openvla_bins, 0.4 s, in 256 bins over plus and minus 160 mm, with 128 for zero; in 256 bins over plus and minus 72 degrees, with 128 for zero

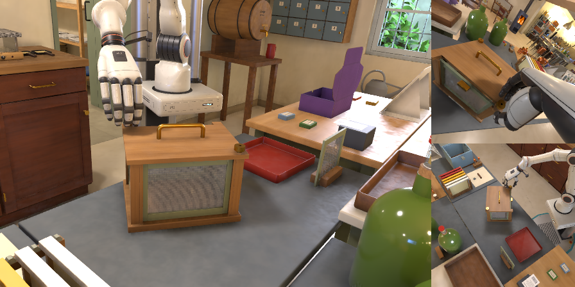R -243 -78 1012, -6 92 39, 42 38 -82, 42, tips 21 34 176, 30 98 178, 6 98 178, -18 99 173, -39 101 155. Base. Camera 1282, 8 -92 -38

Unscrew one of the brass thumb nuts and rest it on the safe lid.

129 128 129 126 160 142 80 128 128 128 128 128 128 128 128 128 128 128 128 128 128 128 128 128 128
